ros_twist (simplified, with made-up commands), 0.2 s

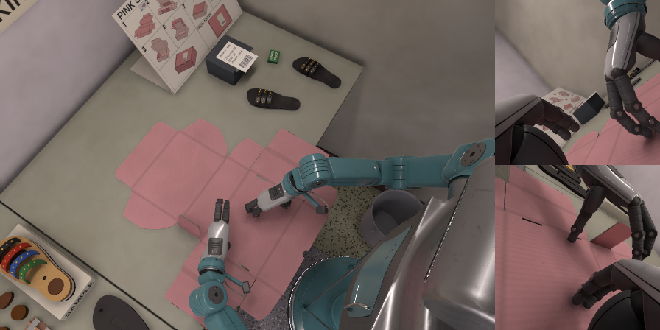R 427 -49 818, 1 1 -100, 70 71 1, 76, tips 15 -1 124, 21 85 125, 4 95 125. L 509 55 854, 29 -52 -80, -40 69 -60, 96, tips 17 20 120, 21 -101 125, 4 -101 126. Base. Camera 318 219 1818, 22 -32 -92, -85 -53 -1

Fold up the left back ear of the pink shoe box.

right_twist: {linear: {x: 0.082, y: -0.116, z: 0.088}, angular: {x: 0.37, y: -0.24, z: 0.18}}
right_gripper: {position: 0.056}
right_thumb: {thumb_x: 0.000, thumb_y: 0.032, thumb_z: -0.001}
right_index: {index_x: 0.000, index_y: -0.034, index_z: 0.000}
right_middle: {middle_x: -0.001, middle_y: -0.041, middle_z: -0.003}
left_twist: {linear: {x: -0.082, y: -0.002, z: -0.026}, angular: {x: 0.53, y: 0.38, z: 0.29}}
left_gripper: {position: 0.096}
left_thumb: {thumb_x: -0.006, thumb_y: -0.028, thumb_z: 0.010}
left_index: {index_x: 0.000, index_y: -0.015, index_z: -0.005}
left_middle: {middle_x: 0.000, middle_y: 0.000, middle_z: 0.000}
cmd_vel: {linear: {x: 0.000, y: 0.000}, angular: {z: 0.00}}
